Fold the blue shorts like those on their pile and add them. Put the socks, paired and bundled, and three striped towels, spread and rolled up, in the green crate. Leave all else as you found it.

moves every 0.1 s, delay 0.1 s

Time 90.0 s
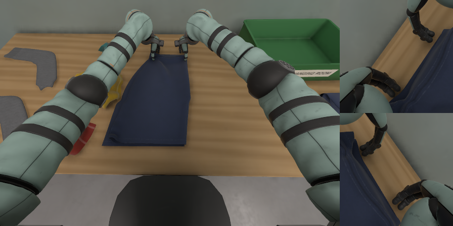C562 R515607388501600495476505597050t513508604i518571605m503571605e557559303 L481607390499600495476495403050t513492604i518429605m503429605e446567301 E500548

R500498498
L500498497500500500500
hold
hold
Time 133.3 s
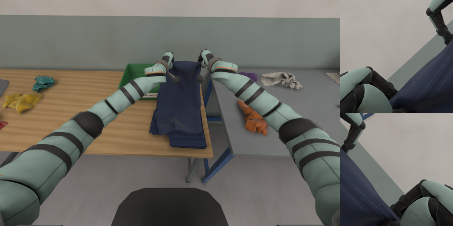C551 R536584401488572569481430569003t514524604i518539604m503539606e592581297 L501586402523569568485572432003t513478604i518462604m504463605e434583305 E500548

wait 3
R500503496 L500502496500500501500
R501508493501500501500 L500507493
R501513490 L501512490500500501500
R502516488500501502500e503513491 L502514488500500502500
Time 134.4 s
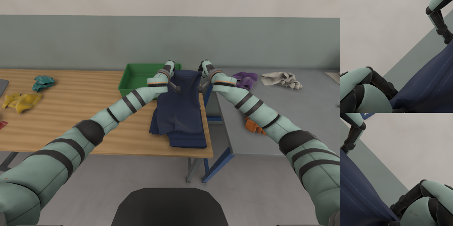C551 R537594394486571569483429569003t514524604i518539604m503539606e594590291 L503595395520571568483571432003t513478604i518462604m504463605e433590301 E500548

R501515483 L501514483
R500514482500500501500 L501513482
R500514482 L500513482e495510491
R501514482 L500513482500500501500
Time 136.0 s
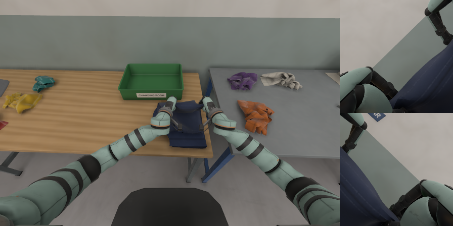C551 R539624366485572567484431571003t514524604i518539604m503539606e597610263 L505624367518573566480569430003t513478604i518462604m504463605e430612280 E500548

R500515484 L500515484e498506491
R499516484499500500500 L499516484499500501500
R499516484 L499516484
R500516484 L500517484
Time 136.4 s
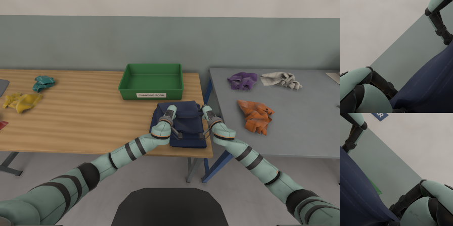C551 R539631359485573566484432572003t514524604i518539604m503539606e596614256 L505631360518574565480568429003t513478604i518462604m504463605e429615275 E500548

R500516485 L500516485
R499516485 L499515485
R499512488499500499500 L499512488499500500500
R499508492 L500508492
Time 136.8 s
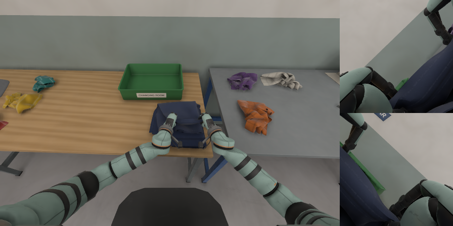C551 R539639353485573566484432572003t514523604i518539604m503539606e593618248 L505639354517574565480567429002t513478604i518462604m504463605e429619269 E500548

R500504495 L500504495
R500500498
hold
hold
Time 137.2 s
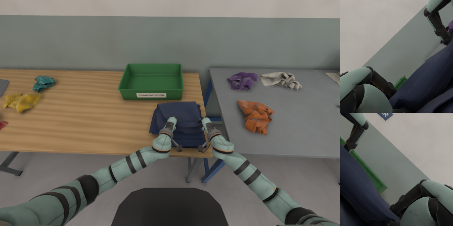C551 R539642351486574565484433572003t514523604i518539604m503539606e592619246 L505642352517575564480567428002t513478604i518462604m504463605e429620268 E500548

hold
hold
hold
R500498500 L500499500
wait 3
R499499496e502500498 L500499496
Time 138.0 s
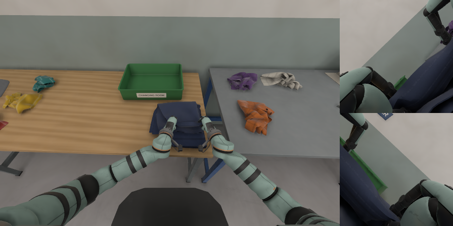C551 R539642351486574565484433572003t514523604i518539604m503539606e592618246 L505642352517575564480567428002t513478604i518462604m504463605e429619268 E500548

R500501492e502500495 L500500492
R500502488e500501490 L500502489
R500502486e499502487 L500503487
R500503485500500501500e499502486 L500504486
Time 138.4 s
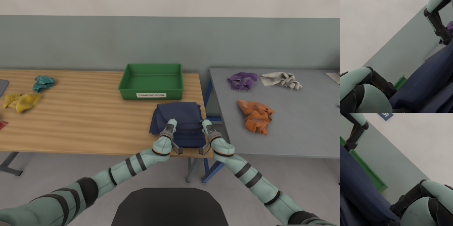C551 R539643348486574565484433572003t514523604i518539604m503539606e593619243 L505643348517575564480567428002t513478604i518463604m504463605e429620266 E500548

R500504486e498502486 L500504485
R500504486e498502487 L500504485
R500504486 L500504487
R500503489 L499503490
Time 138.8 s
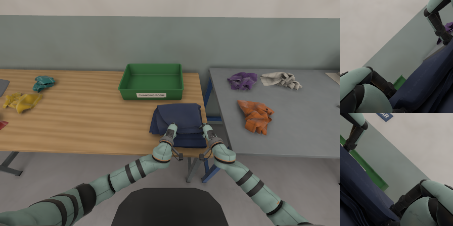C551 R539645343485574565484433573003t514523604i518539604m503539606e592619237 L505645343517575564480567428002t513478604i518463604m504463605e428622262 E500548

R500501493 L499502492
R499500496
hold
hold
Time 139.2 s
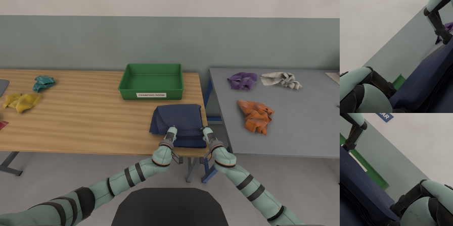C551 R539646340485574565484433573003t514523604i518539604m503538606e591620234 L505646340517575564480567428002t514478604i518462604m504463605e428623259 E500548

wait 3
R500501494 L500500494501500499500e498500499
R501502490500499499500 L501502490
R500501492 L501501492500501499500
R500500496
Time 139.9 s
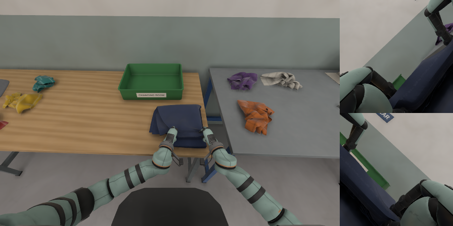C551 R540647338485574565483433572003t514523604i518539604m503538606e592620232 L506647338518574565481567429002t513477604i518462604m504463605e428623258 E500548

hold
hold
Rt503533486i496479487 Li496520487
Rt502525491i498488493m501496495 Lt502474491i498511494m500502497
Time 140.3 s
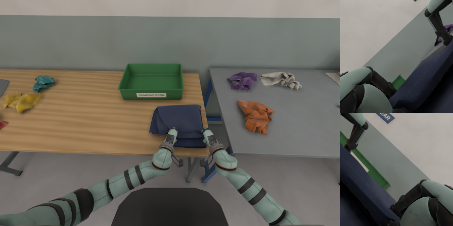C551 R540647337485574565483433572003t514523604i518539604m503538606e592620231 L506647338519574565480567429002t513477604i518462604m504463605e427623258 E500548

Rt500508498i500509501m500513501 Lt500492498i500491501m500487500
Rt499495500i500521501m500518500 Lt499504500i500479502m500478501
Rt499491501i500522501m499520500 L499499499t499507500i500479501
Rt498489501i499519499m499517498 Lt499510501i499479499m500483500
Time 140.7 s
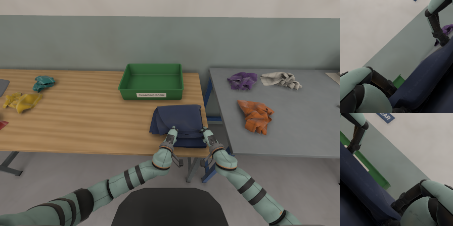C551 R540647337485574565483433572006t514526604i518544605m504545606e592620232 L506647338519574565480567429006t513475604i518457605m503456605e427623258 E500548

Rt499494500i500508499m500508499 Li500491499m500493499
Rt500499500i500501500m500502500 Lt500502501i500498500m500497500
hold
Lt500499500
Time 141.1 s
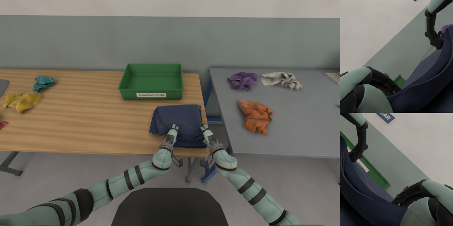C551 R540647337485574565483433572034t513516604i518563605m503563605e592620231 L506647338519574565480567429034t512484605i518437605m503438605e427623258 E500548

Ri500499500m500499500
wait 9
R499499494 L500500494
R499501489499501500500 L499501489499499501500
R499501484498501500500 L499501484498499501500
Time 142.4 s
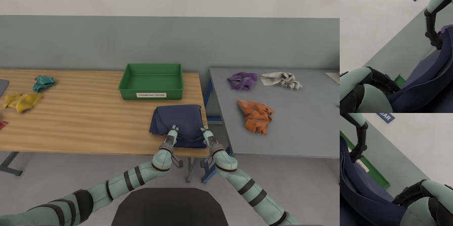C551 R540648335485575565483433573033t513517604i518562605m503562605e591620230 L506648336518574564480567428033t512484605i518438605m503438605e427623257 E500548

R499502480498500499500 L499502480497500501500
R498503480497500499500 L499504479497500501500
R498503480496500499500 L499504480496500501500
R499504480496500499500 L499504480496500502500e498502489
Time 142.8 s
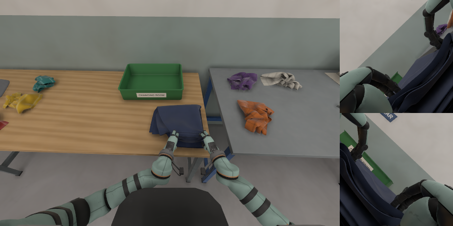C551 R539649328486577562483437576030t513520604i518562605m503562605e592619225 L505649328517577561480563425029t512479604i518438605m503438605e427625252 E500548

R499503480496500499500t500496501 L499503480496500502500t500506501e497501490
R501497481495500499500t500499500 L498497481495500501500t500502500
R502490483494500499500e517490498 L497491483494500501500
R504486487495500499500e519489501 L495486487495500501500
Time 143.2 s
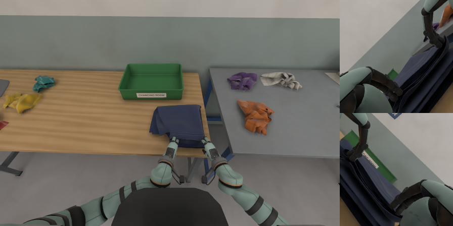C551 R540650320487581557482442579033t513517605i518562605m503562605e595617219 L505650321515581556478558422033t512484605i518438605m503438605e425625247 E500548

R505482491496500499500e517489502 L494482491496500501500
R505480494496500499500e515490503 L493480494496500501500
R505481496497500499500e514491504 L493481496497500501500
R504484497498500499500e511493504 L494484498498499501500
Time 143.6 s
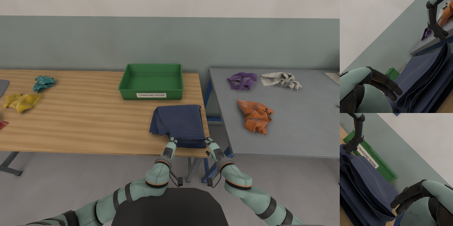C551 R542643315489586551482448584032t513517604i518562605m503562605e602612220 L502642316514586550477552417033t512484604i518438605m503438605e423625244 E500548

R503488498e508495503 L496488499
R501494499499500500500e504497502
L499497499500500500500
hold
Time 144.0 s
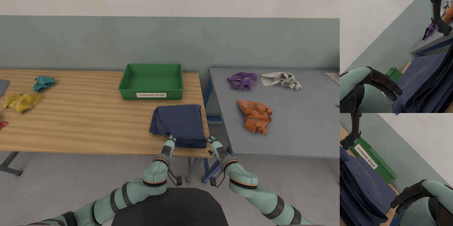C551 R543639314489587549481450585032t513517604i518562605m503562605e606610222 L501639315513586549477550417033t512484604i518438605m503438605e423626243 E500548

L500499500
hold
R500498500
L499499500
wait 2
L492500503t500502500i500497500m500498500
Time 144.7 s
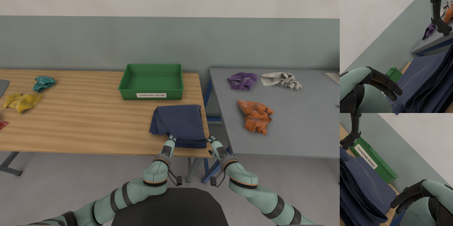C551 R543639314489587549481450585032t513517604i518562605m503562605e606609222 L501639316513586548477550417033t512484604i518438605m503438605e423625243 E500548

L484501507t500504500i500495500m500495500
L476501510
L471502512
L468503514e471489507
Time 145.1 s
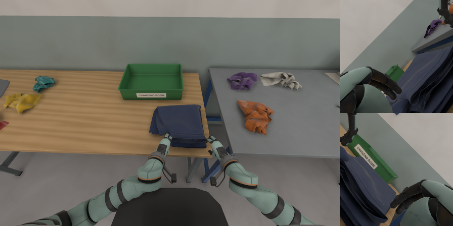C551 R543639314489587549481450585032t513517604i518562605m503562605e606609222 L495640318513587548477550416040t512486604i518434605m503434606e418624244 E500548

L468503514e470488508
L468503513
L470503512
L476502509
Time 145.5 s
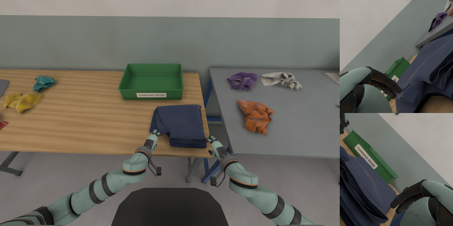C551 R543639314489587549481450585032t513517604i518562605m503562605e606609222 L481641324513586548477550417042t512487604i518433605m503433606e405619246 E500548

L483500506500500500500
L491499503
L498499501
hold
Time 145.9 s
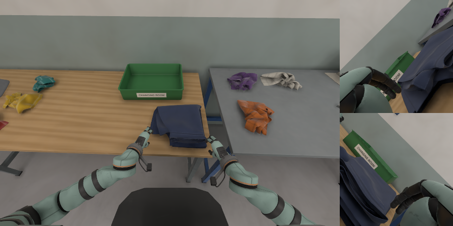C551 R543639314489587549481450585032t513517604i518562605m503562605e606609222 L473642328513587548477550417042t512487604i518433605m503433606e399616247 E500548

hold
R499497504499500500500t500497500i500502500m500503500 L497498502500504500500t501502500i500499500m500499500
R498496509497500499500t500491500i500508500m500508500 L494498505501508500500
R496495513495500499500i500508500m500509500 L492497508501512499500
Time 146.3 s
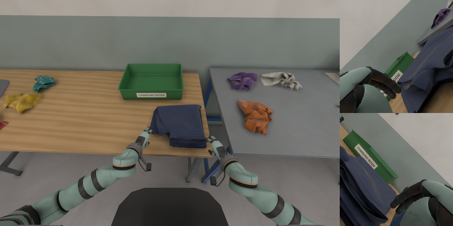C551 R543638315489587548481450585033t513517604i518562605m503562605e606610223 L473642328514587548475550417042t512488604i518433605m503433606e398615248 E500548

R496494516494500499500m500506500 L490497510501514499500
R496494518494500498500i500503500 L489497511502515498500
R496495519494500498500 L490497511502516498500
R496495518494500499500 L492498511502516499500
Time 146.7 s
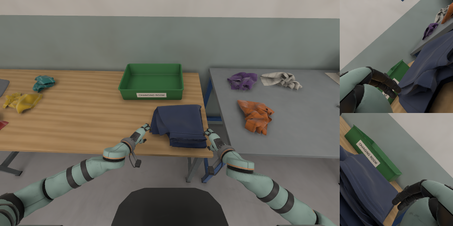C551 R542637322491591541480458589049t513509604i518570605m503570605e606611234 L470641332525585546460553425044t513489604i518433605m503432606e388605254 E500548

R496496518494500499500 L493498511502515499500
R496497519494500498500 L494498510501516499500
R496497519494500498500e496497530 L495498510501516498500
R496497519494500499500 L497498510502516498500
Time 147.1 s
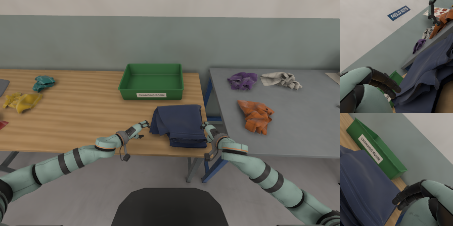C551 R540636330493594532480467592050t513508604i518571605m503570605e604611246 L467641337537584541444555438044t513489604i518433605m503432606e383596262 E500548

R496498519494500499500 L498499510502515498500
R496499520495500499500 L499500510501515498500
R496499520495500499500 L500500510501515497500
R496501520495500499500 L500501510501516497500
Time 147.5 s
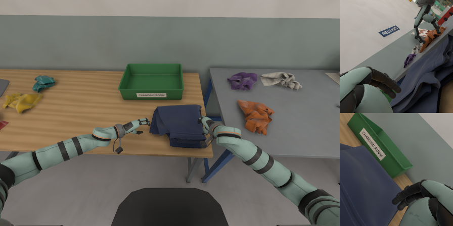C551 R538636339495597523479476595050t513508604i518571605m503570605e601610258 L466642341548581533433558454044t513489604i518433605m503432606e383591269 E500548

R495503520496500499500 L500503510501516497500e514502519
R495504521496500499500 L501503510501515497500
R496505521496500499500 L502504509501515497500
R495505521496500499500 L503504509501515497500
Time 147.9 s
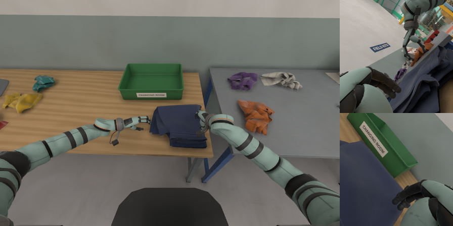C551 R536638348497599516479484596050t513508604i518571605m503570605e597609268 L467643346559578522427563472044t513489604i518433605m503432606e389591277 E500548

R496506521496500499500 L504505509501515497500
R497505516497500500500 L503504507501512498500
R498503510498500500500 L503502505500508499500
R498500505
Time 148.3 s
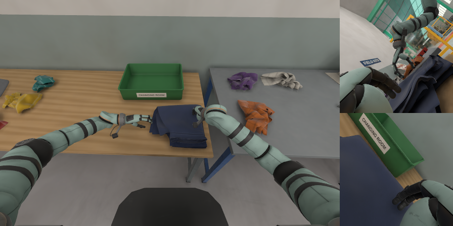C551 R534641357498600510478490597050t513508604i518571605m503570605e592607275 L468646349566575510426566489044t513489604i518433605m503432606e400592287 E500548

L501498499500501500500
hold
hold
hold
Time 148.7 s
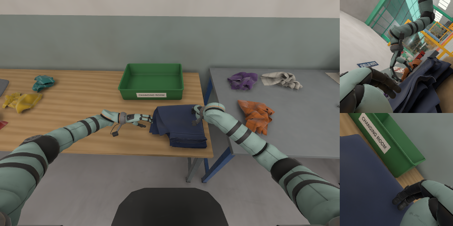C551 R534642358498600509478491597050t513508604i518571605m503570605e590606277 L468646350566575507426567492044t513489604i518433605m503432606e402592289 E500548

hold
R501499499 L501498498
R501499499
R501499499
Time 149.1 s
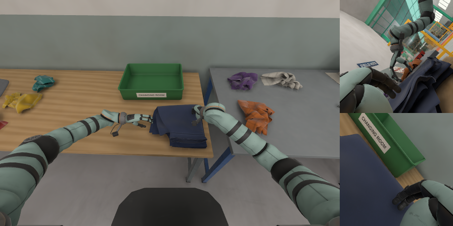C551 R534642358498600509478491597050t513508604i518571605m503570605e590606277 L468646350566575507426567491044t513489604i518433605m503432606e402592289 E500548

hold
hold
R500499499499500500500 L504495501500501504500t500497500i500503500m500503500
R500500499498500500500 L507492504499501508500t500495500m500502500
R500502499498500499500 L510490506499502512500t501484498i500510499m500506499
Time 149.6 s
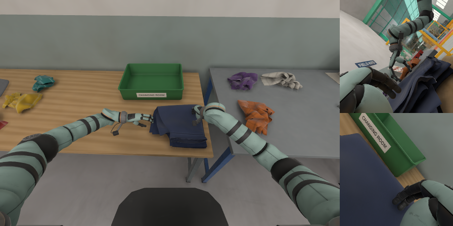C551 R534642358498600508478492597050t513508604i518571605m503570605e591606277 L469645351563577507423563492042t513488604i518434605m503433606e402591289 E500548

R500504499497500499500 L514490506499502515500t500498500i500502500m500501500
R500504499496500499500 L515492506499502516500t500487498i500509499m500506499
R500505499496500499500 L515494505499503516500t499506501i500497500m500500501
R500506499497500500500 L515496504499503516500m500499500
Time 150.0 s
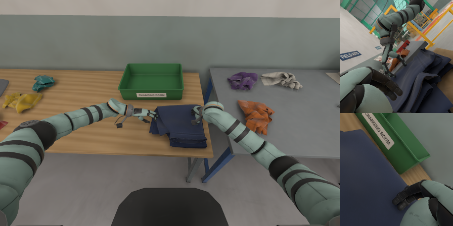C551 R534645358500600503478497598050t513508604i518571605m503570605e589606278 L475643354545589503411545494026t513478604i518441605m503438605e403582296 E500548

R500506499498500500500 L515498504499503516500m500498500
R500507499 L516504503499503515500
R501507499 L516509502500502514500
R500506499 L512509501500502511500
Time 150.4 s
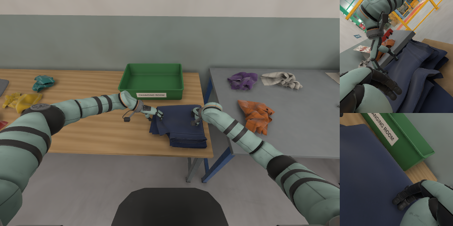C551 R534648358500600500478500598050t513508604i518571605m503570605e588606279 L481645355523597500403523497036t512485605i518437605m503436605e410574303 E500548

R500504499 L507506500500501507500
L503503499
hold
hold
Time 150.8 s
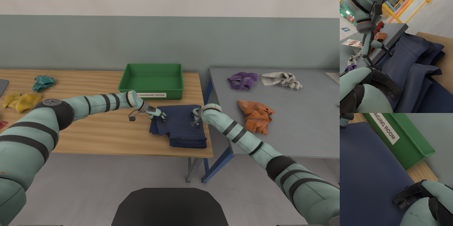C551 R534650358500600500478499598050t513508604i518571605m503570605e588606279 L483648356515599500401515498036t512485605i518436605m503436605e416572307 E500548

L500498499
hold
hold
hold
R500499499m500501500
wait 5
Ri500500499m500500501
hold
hold
hold
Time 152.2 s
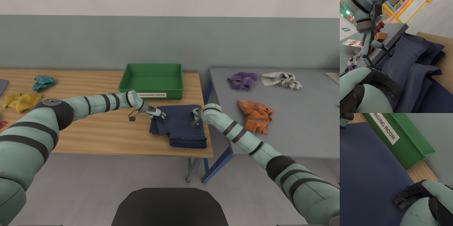C551 R534649358500600500478500598050t513508604i518571605m504570606e588606279 L483647356515599500401515498036t512485605i518436605m503436605e416572307 E500548

Rm500501500
Ri500500501
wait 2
L499502498500501502500
Rt500500501 L498505497500501504500
L498506496500500504500
L498505496500500504500
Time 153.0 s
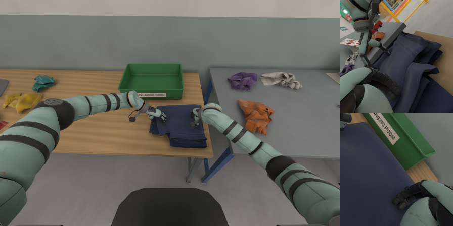C551 R534649358500600500478500598050t513508605i518571605m504571605e588606279 L483649355512599500401512499036t512485605i518436605m503436605e417572307 E500548

L498502498
Rt500504500i500496500m500498500
R501499499t501514498i500490499m500495499 L500499499
Rt502524495i500484497m500491498
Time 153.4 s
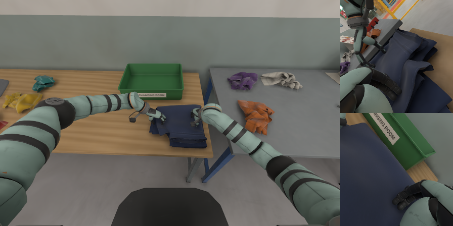C551 R534649358500600500478500598049t513509605i518570606m504570605e588606279 L482650355508600500400508499036t512485605i518436605m503436605e418571307 E500548

R500500499t502524494i500484497m500489498
Rt501513497m500490499
Rt500501500i500497500m500493500
Rt499495502i500501501 L499499498
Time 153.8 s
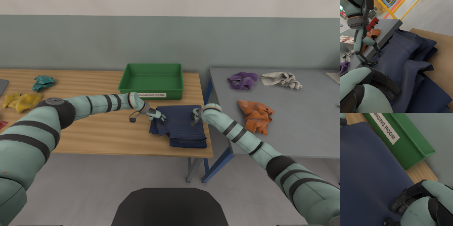C551 R534650358500600500478500598013t514532601i518553603m504561604e588606279 L482651355508600500400508499036t512485605i518436605m503436605e418571307 E500548

Rt499494502i500502502m500497501 Li500501501
Rt499495502
Rt499496502i500501501 Lm500500501
Rm500498500 Li500501500
hold
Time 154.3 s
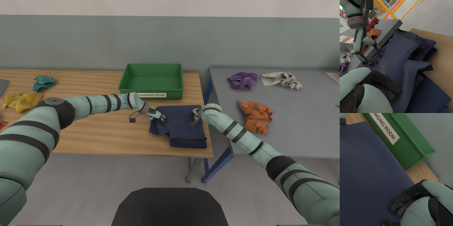C551 R534649358500600500478500598018t513525604i518554605m504557605e588606279 L482651355509600500400509499037t512485605i518436606m503436606e417571307 E500548

Rt500498500m500498500 Li500501499m500501500
L500500499
L500502499
L500503498
L500504498
R500500499 L500498499
